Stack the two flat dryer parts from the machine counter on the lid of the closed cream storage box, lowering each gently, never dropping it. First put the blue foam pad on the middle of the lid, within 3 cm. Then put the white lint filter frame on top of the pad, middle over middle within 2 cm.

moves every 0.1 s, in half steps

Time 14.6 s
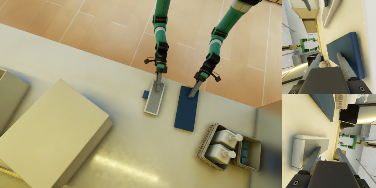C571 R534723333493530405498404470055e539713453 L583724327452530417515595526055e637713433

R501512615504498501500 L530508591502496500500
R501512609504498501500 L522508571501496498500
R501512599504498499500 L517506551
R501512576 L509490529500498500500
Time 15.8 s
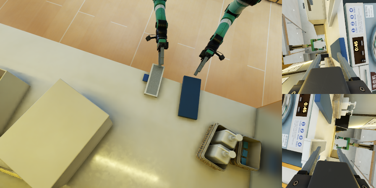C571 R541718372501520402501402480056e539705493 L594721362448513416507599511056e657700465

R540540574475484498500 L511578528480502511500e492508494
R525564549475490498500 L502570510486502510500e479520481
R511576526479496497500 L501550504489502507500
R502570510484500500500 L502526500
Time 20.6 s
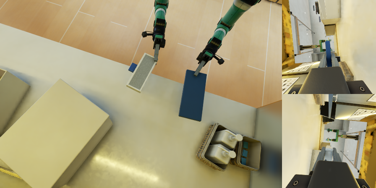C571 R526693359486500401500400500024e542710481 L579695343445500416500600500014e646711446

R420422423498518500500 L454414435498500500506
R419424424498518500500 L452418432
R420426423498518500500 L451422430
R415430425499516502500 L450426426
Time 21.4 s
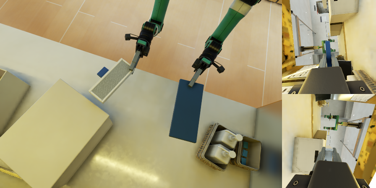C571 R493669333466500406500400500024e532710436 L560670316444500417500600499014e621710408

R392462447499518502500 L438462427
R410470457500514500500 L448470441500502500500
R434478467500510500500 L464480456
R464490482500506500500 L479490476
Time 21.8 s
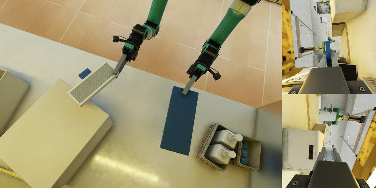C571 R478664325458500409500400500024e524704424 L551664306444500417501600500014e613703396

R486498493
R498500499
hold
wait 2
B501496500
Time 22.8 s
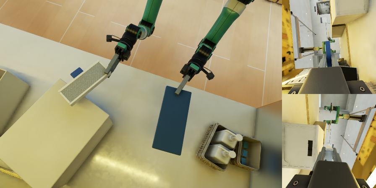C571 R470664326457500410500400500024e514703425 L544664306444500417501600500014e603703397

B509443501
B510437501
B510433500
B510431500
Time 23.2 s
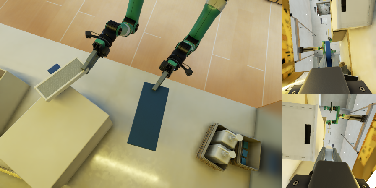C571 R443664330457499410500400500024e489703428 L516664310444500417501600500014e578703400

B510431500
B511434501
B510440501
B509447501
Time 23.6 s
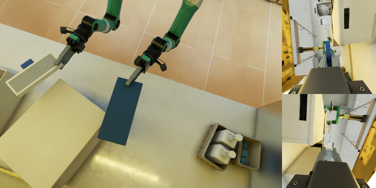C571 R419664334458499409501400500024e462703432 L492664314444500417500600500014e551703405

B507455500
L502500500 B505465500
B503477500
B502489500
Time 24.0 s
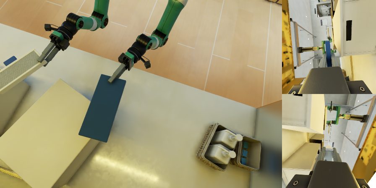C571 R400664336458499409501400500024e446703435 L474664317444500417500600500014e535703407

hold
hold
hold
hold
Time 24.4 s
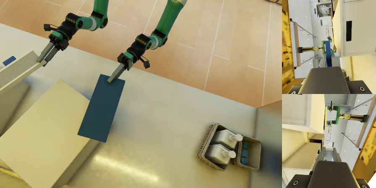C571 R400664336458500409500400500024e446703435 L474664317444500417501600500014e535703407

hold
L478504502500502500500
L454508506
L420516510500504500500
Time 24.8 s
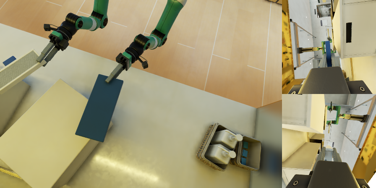C571 R400664336458500409500400500024e446703435 L472665317443500418501600500014e533702407

L398520512500506500500
L382524514500508500500
L376524515
L376524515500506500500
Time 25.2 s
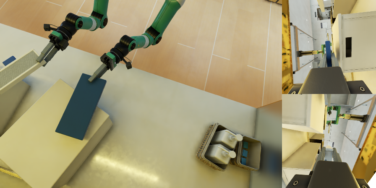C571 R400664336457499410500400500024e446703435 L453668319441500419500600500014e524698407

L384526515
L410530511500504500500
L440532509
L470530504
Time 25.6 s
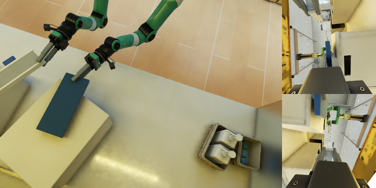C571 R400664336457499409500400500024e446703435 L434673321439500421500600500014e516692407

L488524501
L498520499
L500516500
hold
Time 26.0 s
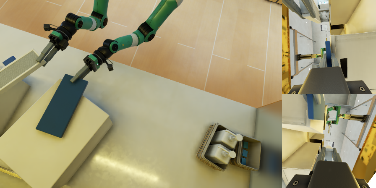C571 R400664336458500409500400500024e446703435 L431678321439500421500600500014e516692407

L500504500
hold
hold
L500500500500500500536
hold
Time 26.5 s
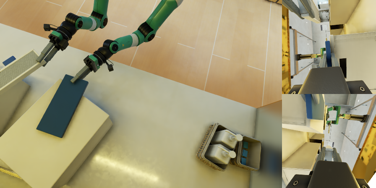C571 R400664336458499409500400500024e446703435 L431678321439500421500600500014e516693407

hold
hold
L500500500
hold
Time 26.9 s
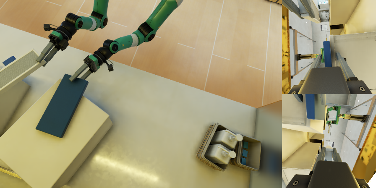C571 R400664336458500409500400500024e446703435 L431678321439500421500600500050e516693407

L500500502
L506500515
L510498532
L517498551
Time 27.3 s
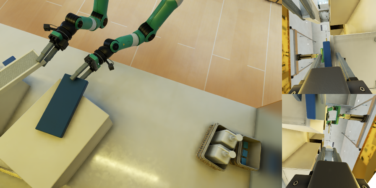C571 R400664336458499409500400500024e446703435 L432678323439500421500600500050e517694409

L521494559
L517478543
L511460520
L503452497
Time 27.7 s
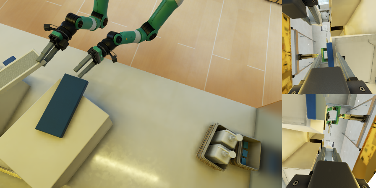C571 R400664336458500409500400500024e446703435 L435676332439500421500600500050e519698414

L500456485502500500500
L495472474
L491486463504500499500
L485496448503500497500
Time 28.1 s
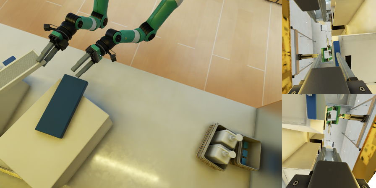C571 R400664336458499409500400500024e446703435 L435669328439501421501600501050e517695410

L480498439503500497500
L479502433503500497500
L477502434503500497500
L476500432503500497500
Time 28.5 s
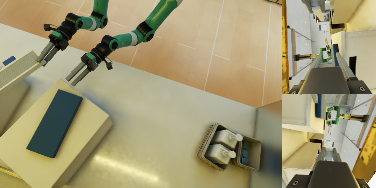C571 R400664336458499409500400500024e446703435 L431669316439504421502600503050e513687403

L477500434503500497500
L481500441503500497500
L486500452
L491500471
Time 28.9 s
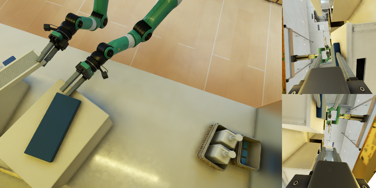C571 R400664336458499409500400500024e446703435 L428669305439506421504600505050e509676395

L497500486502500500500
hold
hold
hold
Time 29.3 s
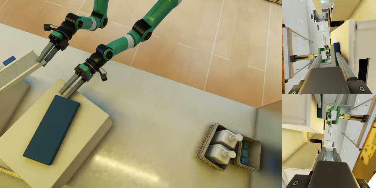C571 R400664336458500409500400500024e446703435 L427669303439507421504600506050e509674394

R514500482500498500500 L514490513500502500500
R529500461500496500500 L531480525498502500530
R551500431502494500500 L569474526498500500500
R564500413502492500500 L599476516497494503500
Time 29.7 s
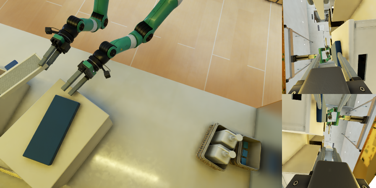C571 R404664330459500409500400500024e447701432 L432666307439506421504600505066e512681396

R575498398502490500500 L624480499497490503500
R578500395502490500500 L633486487497488503500
R578500395502492500500 L635488478496486501500
R578500395502492500500 L636490475497484503500
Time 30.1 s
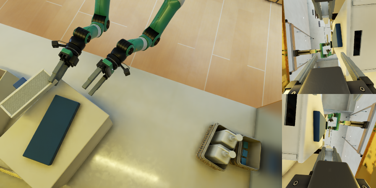C571 R418664312464502407500400498024e451694421 L455663306444504417502600503080e523691398

R580498395502494500500 L636490475497482503500
R580500395502494500500 L636492475497482503500
R576500396502496500500 L634490476496482501500
R572502401502496500500 L626492478496482501500
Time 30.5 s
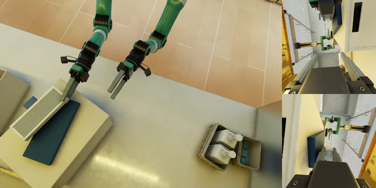C571 R432664293467503406499400497024e457682409 L479662302452502412501600501080e533697399

R558510421 L603492482498484500500
R541520444502498500500 L571496486498488500500
R522526472502498500500 L539498492
R509522487
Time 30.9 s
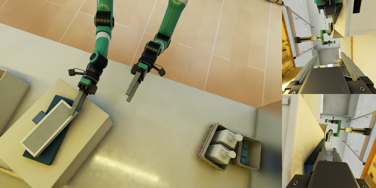C571 R441667282468504405499400496024e461669401 L494661300459500409501600500080e539699399

R501518498
R500516500
hold
hold
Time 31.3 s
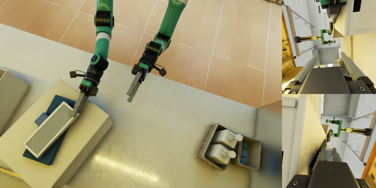C571 R441670281469504405499400496024e462669401 L495661300460500409500600500080e539699399

R500502500
hold
hold
R500502500501500498519
hold
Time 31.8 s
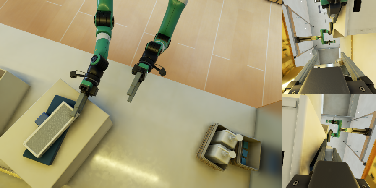C571 R441670281469504405499400496024e462669401 L495660300460500409500600500080e539699399

hold
hold
hold
hold
R500500502
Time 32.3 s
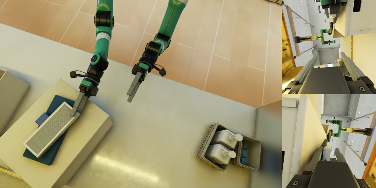C571 R441670281469505405498400496043e462669401 L495660300460500409500600500080e539699399

R508498515
R517500533
R527500551
R532500562
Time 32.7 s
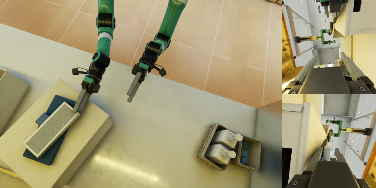C571 R444670286469505405498400496043e463677405 L495660300460500409500600500080e539699399

R526488561498496500500
R517474560496492501537
R514454569494486501500
R512444579495482503500
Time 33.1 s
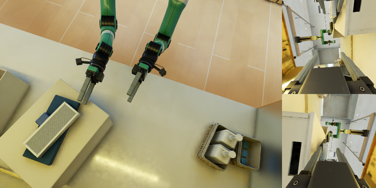C571 R448666298473503404498400497057e463688413 L495660300460500409500600500080e539699399

R513448575495482503500
R509462558494486501500
R506478530496492501500
R501490512
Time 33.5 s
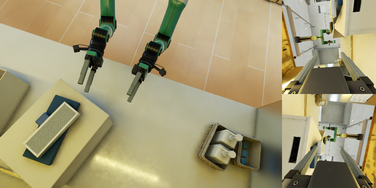C571 R450659309482500402500400500080e462694419 L495661300460500409500600500080e539699399

hold
hold
hold
hold
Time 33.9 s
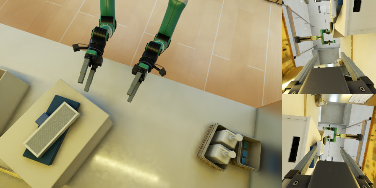C571 R450658309482500402500400500080e461694419 L495660300460500409500600500080e539699399

hold
hold
hold
hold
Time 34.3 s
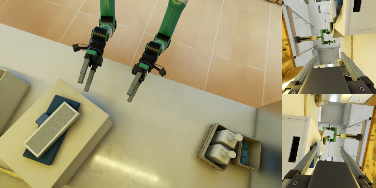C571 R450658309482500402500400500080e461694419 L495661300460500409500600500080e539699399

done
